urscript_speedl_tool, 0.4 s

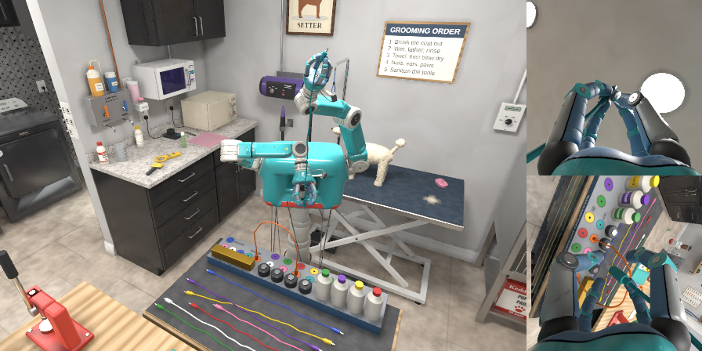R 160 692 1024, 7 80 -59, -64 -42 -64, 44, tips 0 -29 123, 29 0 123, 0 29 123, -28 0 124. L 187 147 1013, 16 -82 -55, 99 11 12, 3, tips 0 0 121, 13 0 121, 0 -16 122, -7 0 123. Base. Camera 1923, 0 48 88, 100 1 0

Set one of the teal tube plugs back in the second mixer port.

speedl(in_tool([-0.008, 0.007, -0.009, 0.00, 0.00, 0.00]), a=5) # right
rq_move(167) # right
set_thumb([0.000, 0.000, 0.000]) # right
set_index([0.000, 0.000, 0.000]) # right
set_middle([0.000, 0.000, 0.000]) # right
set_ring([0.000, 0.000, 0.000]) # right
speedl(in_tool([0.000, 0.000, 0.000, 0.00, 0.00, 0.00]), a=5) # left
rq_move(255) # left
set_thumb([0.000, 0.000, 0.000]) # left
set_index([0.000, 0.000, 0.000]) # left
set_middle([0.000, 0.000, 0.000]) # left
set_ring([0.000, 0.000, 0.000]) # left
set_base([0.000, 0.000, 0.000])
